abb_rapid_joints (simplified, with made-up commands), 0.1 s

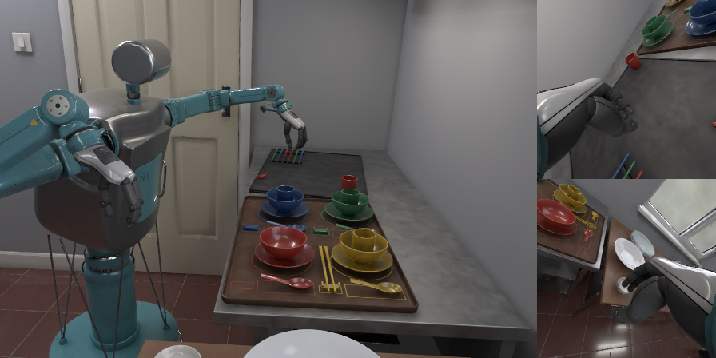R joints 121 116 -63 136 91 -94 38, 331 -466 202, 0 0 -100, 94 -34 0, 48, tips 15 15 124, 21 78 126, 4 78 125. L joints 112 78 -85 91 97 -64 -8, 573 443 121, 0 -1 -100, -94 35 0, 13, tips 15 -33 125, 21 -61 126, 4 -61 126. Torso joints 157. Base. Camera 731 -1157 553, -15 93 -34, 98 17 3
T_ROB_R: MoveAbsJ [121.3,115.5,-63.1,135.7,91.1,-94.3,37.6], v10, fine, tool0;
T_ROB_R: g_MoveTo 47.7;
T_ROB_R: Set_thumb [15.0,15.4,124.4];
T_ROB_R: Set_index [20.7,77.7,125.8];
T_ROB_R: Set_middle [4.0,78.4,125.3];
T_ROB_L: MoveAbsJ [111.6,78.1,-84.9,91.2,96.7,-63.8,-8.0], v10, fine, tool0;
T_ROB_L: g_MoveTo 13.2;
T_ROB_L: Set_thumb [15.0,-32.6,124.5];
T_ROB_L: Set_index [21.0,-60.7,125.5];
T_ROB_L: Set_middle [4.2,-60.7,125.5];
Set_torso [157.2];
Set_base [0.0,0.0,0.0];

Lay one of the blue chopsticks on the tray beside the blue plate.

T_ROB_R: MoveAbsJ [121.3,115.5,-63.1,135.7,91.1,-94.4,37.6], v10, fine, tool0;
T_ROB_R: g_MoveTo 48.0;
T_ROB_R: Set_thumb [15.1,15.1,124.4];
T_ROB_R: Set_middle [4.0,78.7,125.3];
T_ROB_L: MoveAbsJ [110.3,78.4,-83.9,82.8,96.1,-64.0,-10.8], v400, fine, tool0;
T_ROB_L: Set_thumb [15.5,-33.0,124.1];
T_ROB_L: Set_index [21.1,-61.2,125.5];
T_ROB_L: Set_middle [4.2,-60.9,125.6];
